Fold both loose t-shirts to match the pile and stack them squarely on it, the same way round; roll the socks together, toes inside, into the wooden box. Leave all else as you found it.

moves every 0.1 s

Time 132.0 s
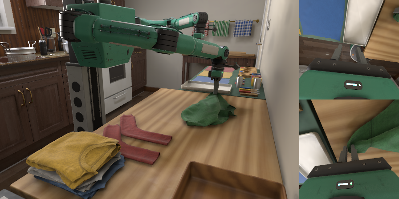C518 R588582521500600500457500410022e513509467 L576536587500600500457500410046e535491671

hold
R499499501500500500503
R499496500
R499493500
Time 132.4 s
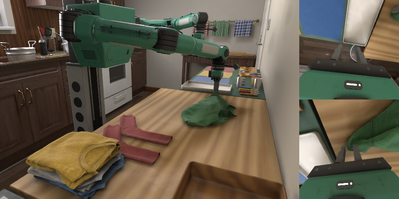C518 R588581522500600500457500410025e513509468 L576536587500600500457500410046e535491671

R499488499
R498483499500500499505
R498478500
R498476499
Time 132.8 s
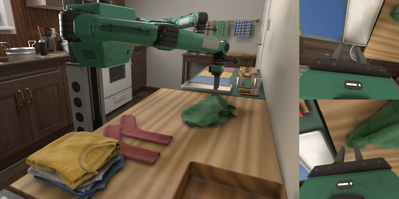C518 R588574522501600500457500410030e513505466 L576536587500600500457500410046e535491671

R497480493
R495485487 L499499498
R494485482 L501501491
R493484479 L503502483
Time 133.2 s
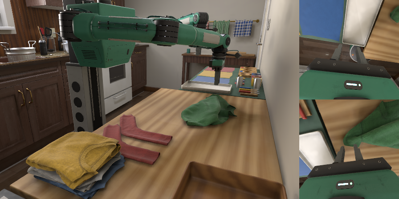C518 R586566516501600500457500410030e512500460 L576537585500600500457500410046e537491670

R492484476 L504503477
R492482475 L505505474
R492482473 L506505472
R492484472 L507505469
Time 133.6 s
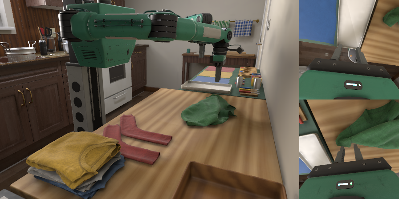C518 R583559504501600500457500410030e509496449 L579539573500600500457500410046e545491662

R491485469 L507506466
R491488468 L507507465
R491492467 L508506463e522497467
R492495466500500501504 L509506462e522499464
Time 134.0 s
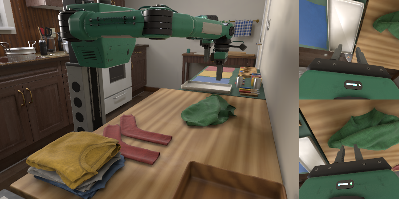C518 R580555490501600500457500409032e504493437 L583543557500600500457500410046e555491648

R492496465 L509506462e520502464
R492498465500500500500 L509508462e518502464
R493498464 L509507461
R494497463500500500504 L508506461
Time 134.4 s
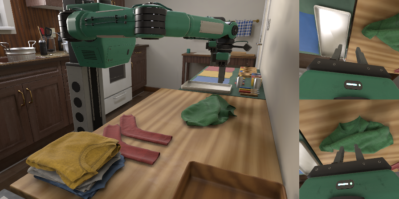C518 R577554474500600500457500410038e497493427 L588546539500600500457500410046e563492632

R493498464 L508507461
R493498466e489497485 L508507462
R495498466 L508507464
R495498467500500500504 L508506466
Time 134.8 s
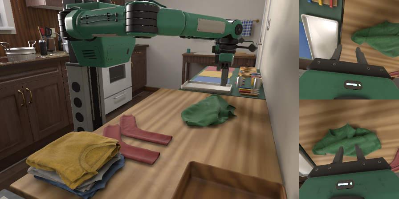C518 R575554459500600500457500410042e491491419 L592550523500600500457500410046e568493616

R495500468 L507506467
R496499470 L507505468
R496499472 L506505471
R496499474 L505504474500500500500
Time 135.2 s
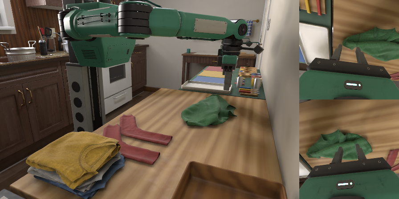C518 R574554445500600500457500409042e486492413 L595553509499600500457500410046e570495601

R497499477 L505504477
R498499481500500499503 L504503481
R498499490 L502502490
hold
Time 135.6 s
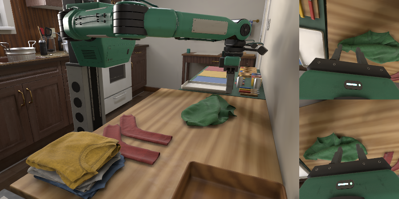C518 R573554439501600501458501409045e483492410 L596554502499600500457500410046e570496592

hold
hold
hold
hold
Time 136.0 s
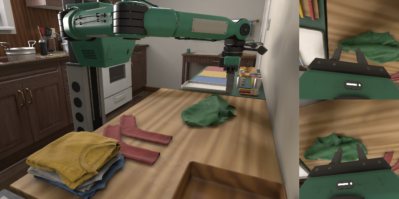C518 R573554439501600500458501409045e483492410 L597554502499600500457500410046e570496593

hold
hold
R500499501
hold
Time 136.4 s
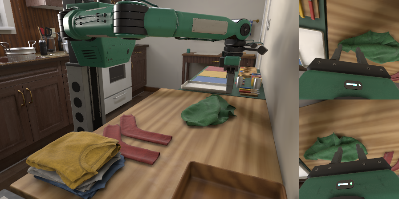C518 R573554439501600500458501409045e483492410 L596554502499600500457500410046e570496593

hold
R499499501
hold
R499499501500501500500 L499499500500500500497
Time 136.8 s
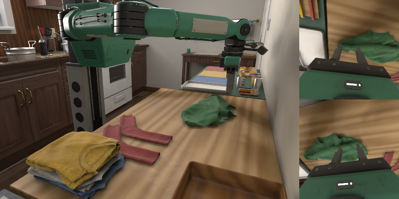C518 R574554439501600500457501410045e484492410 L597554502499600500457500410045e570496593

R499499501500504501500 L498500500500503500500
R498499501499507501497 L497501500500507500500
R498500501499509500500 L497502499500509500500e500500495
R498500501500510500500 L497502499500511499500
